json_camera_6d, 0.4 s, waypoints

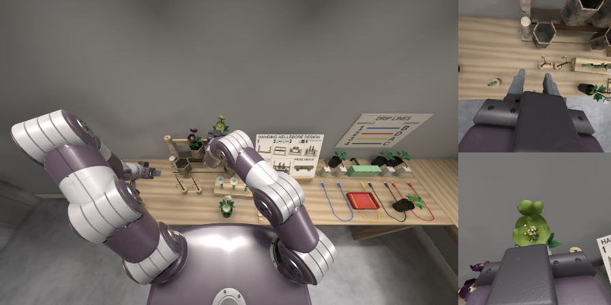R -40 -147 802, 17 -82 55, 98 16 -7, 9. L -374 100 759, 8 15 99, 99 12 -10, 40. Base. Head 0 52. Camera 1810, 0 -62 -79
{"right": {"position": [-0.040, -0.147, 0.802], "rotation": [0.033, -0.555, -0.831, 0.984, 0.163, -0.070], "gripper": 0.009}, "left": {"position": [-0.374, 0.100, 0.759], "rotation": [0.138, -0.980, 0.141, 0.987, 0.124, -0.098], "gripper": 0.040}, "base": [0.000, 0.000, 0.000], "head": [0.002, 0.902]}

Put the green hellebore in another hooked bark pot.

{"right": {"position": [-0.085, -0.152, 0.829], "rotation": [0.033, -0.557, -0.830, 0.987, 0.149, -0.061], "gripper": 0.000}, "left": {"position": [-0.374, 0.100, 0.759], "rotation": [0.138, -0.980, 0.141, 0.987, 0.125, -0.098], "gripper": 0.040}, "base": [0.000, 0.000, 0.000], "head": [0.002, 0.902]}
